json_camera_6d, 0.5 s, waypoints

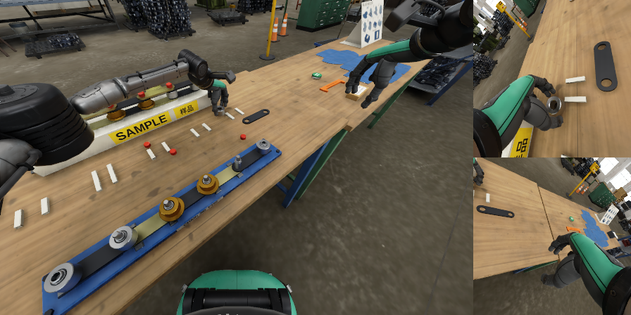R 317 -162 408, 0 63 78, -1 -78 63, 53, tips 15 12 124, 24 81 125, 6 81 125, -10 40 66, -21 39 60. L -67 -200 635, 0 64 77, -35 72 -60, 53, tips 15 -13 124, 24 -81 125, 7 -81 125, -10 -40 66, -21 -40 59. Base. Head 0 40. Camera 389, 0 -64 -77
{"right": {"position": [0.317, -0.162, 0.408], "rotation": [-1.000, 0.006, -0.004, -0.007, -0.779, 0.628], "gripper": 0.053, "thumb": [0.015, 0.012, 0.124], "index": [0.024, 0.081, 0.125], "middle": [0.006, 0.081, 0.125], "ring": [-0.010, 0.040, 0.066], "little": [-0.021, 0.039, 0.060]}, "left": {"position": [-0.067, -0.200, 0.635], "rotation": [0.936, 0.273, -0.222, -0.352, 0.722, -0.596], "gripper": 0.053, "thumb": [0.015, -0.013, 0.124], "index": [0.024, -0.081, 0.125], "middle": [0.007, -0.081, 0.125], "ring": [-0.010, -0.040, 0.066], "little": [-0.021, -0.040, 0.059]}, "base": [0.000, 0.000, 0.000], "head": [0.002, 0.697]}

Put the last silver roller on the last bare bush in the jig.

{"right": {"position": [0.316, -0.162, 0.408], "rotation": [-1.000, 0.006, -0.004, -0.007, -0.779, 0.627], "gripper": 0.053, "thumb": [0.015, 0.012, 0.124], "index": [0.024, 0.080, 0.125], "middle": [0.006, 0.080, 0.125], "ring": [-0.010, 0.041, 0.066], "little": [-0.021, 0.039, 0.060]}, "left": {"position": [-0.067, -0.196, 0.640], "rotation": [0.936, 0.273, -0.222, -0.351, 0.723, -0.595], "gripper": 0.045, "thumb": [0.015, -0.018, 0.124], "index": [0.024, -0.076, 0.125], "middle": [0.007, -0.076, 0.125], "ring": [-0.010, -0.040, 0.066], "little": [-0.022, -0.040, 0.059]}, "base": [0.000, 0.000, 0.000], "head": [0.001, 0.697]}
